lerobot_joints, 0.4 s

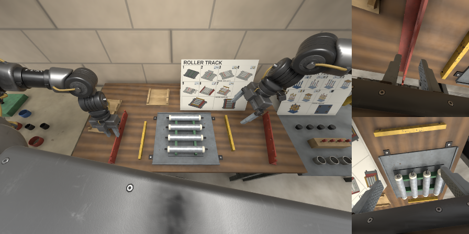R joints 103 40 -109 107 -61 19 52, 494 -209 204, -10 33 -94, -96 -29 0, 110. L joints 91 60 -115 128 -73 -3 -15, 320 368 93, -20 -4 -98, 15 -99 0, 34. Torso joints 819. Base. Head 10 57. Camera 118 13 661, 53 10 -84, 18 -98 0
{"right_j1.pos": 102.6, "right_j2.pos": 40.5, "right_j3.pos": -108.9, "right_j4.pos": 106.8, "right_j5.pos": -61.2, "right_j6.pos": 18.9, "right_j7.pos": 52.1, "right_grip.pos": 100, "left_j1.pos": 90.8, "left_j2.pos": 60.2, "left_j3.pos": -114.8, "left_j4.pos": 128.5, "left_j5.pos": -73.4, "left_j6.pos": -2.8, "left_j7.pos": -15.0, "left_grip.pos": 31, "t1.pos": 819.2, "forward.pos": 0.0, "left.pos": 0.0, "turn_left.pos": 0.0, "pan.pos": 10.4, "tilt.pos": 57.3}

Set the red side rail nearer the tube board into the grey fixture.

{"right_j1.pos": 102.6, "right_j2.pos": 40.6, "right_j3.pos": -108.9, "right_j4.pos": 107.0, "right_j5.pos": -61.2, "right_j6.pos": 18.8, "right_j7.pos": 52.2, "right_grip.pos": 100, "left_j1.pos": 85.4, "left_j2.pos": 57.1, "left_j3.pos": -114.9, "left_j4.pos": 118.2, "left_j5.pos": -69.6, "left_j6.pos": -4.3, "left_j7.pos": -22.0, "left_grip.pos": 31, "t1.pos": 819.1, "forward.pos": 0.0, "left.pos": 0.0, "turn_left.pos": 0.0, "pan.pos": 10.3, "tilt.pos": 57.2}
